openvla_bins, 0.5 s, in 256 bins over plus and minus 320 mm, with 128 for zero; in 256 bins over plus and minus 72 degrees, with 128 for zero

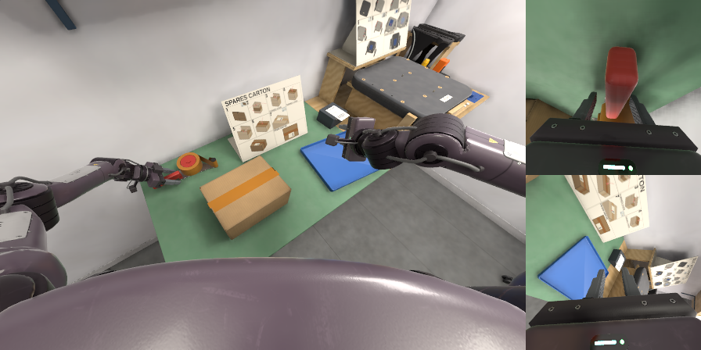R 252 -132 557, 0 -38 92, 0 -92 -38, 30. L -417 10 831, 54 12 83, -55 -71 45, 60. Base. Head 0 57. Camera 1488, 0 -54 -84

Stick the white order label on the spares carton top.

128 128 128 128 128 128 70 122 123 114 128 128 128 139 128 128 128 128 128
